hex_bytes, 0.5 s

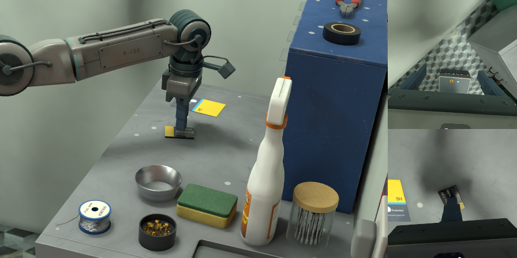R 28 657 1204, 0 100 0, -26 0 -97, 0. L -141 502 1650, 0 100 0, 51 0 -86, 110. Camera 1484, 4 48 87, 100 -8 0

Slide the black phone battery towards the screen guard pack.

5B19354A57E9A2A7FA4F27F68017FA800800801000
